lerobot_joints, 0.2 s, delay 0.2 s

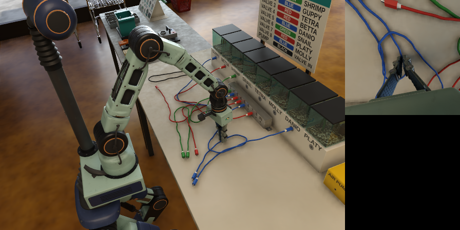R joints -5 26 -2 115 3 33 -12, 493 34 25, 10 2 -99, -23 97 0, 5. Torso joints 272. Base. Camera 75 -794 929, 18 75 -63, 94 -32 -10
{"j1.pos": -5.1, "j2.pos": 26.1, "j3.pos": -1.7, "j4.pos": 115.3, "j5.pos": 3.1, "j6.pos": 32.6, "j7.pos": -12.2, "grip.pos": 3, "t1.pos": 272.2, "forward.pos": 0.0, "left.pos": 0.0, "turn_left.pos": 0.0}

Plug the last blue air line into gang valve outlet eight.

{"j1.pos": -5.1, "j2.pos": 26.4, "j3.pos": -1.7, "j4.pos": 115.2, "j5.pos": 3.1, "j6.pos": 32.4, "j7.pos": -12.1, "grip.pos": 27, "t1.pos": 272.2, "forward.pos": 0.0, "left.pos": 0.0, "turn_left.pos": 0.0}
